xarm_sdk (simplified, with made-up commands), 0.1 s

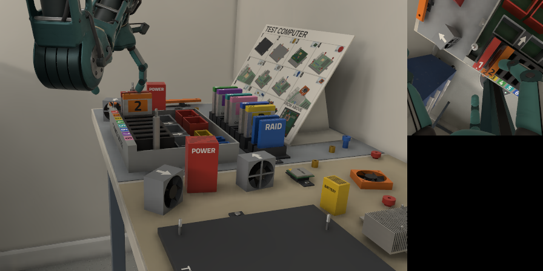R 171 394 134, -1 20 -98, 14 -97 -20, 138, tips 0 -116 131, 51 29 153, -50 29 152. Base. Camera 161 -608 331, 22 92 -32, 98 -22 3
arm.set_servo_cartesian([170.8, 393.9, 134.3, -168.7, -0.8, 8.0])
arm.set_gripper_position(796)
arm.move_thumb(0.0, -116.0, 131.1)
arm.move_index(50.7, 29.3, 152.8)
arm.move_middle(-50.3, 29.0, 152.3)
base.move(0.0, 0.0, 0.0)

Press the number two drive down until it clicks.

arm.set_servo_cartesian([169.4, 393.9, 120.5, -168.7, -0.6, 8.0])
arm.set_gripper_position(794)
arm.move_thumb(0.0, -116.3, 131.7)
arm.move_index(51.2, 29.8, 152.9)
arm.move_middle(-50.3, 29.3, 152.3)
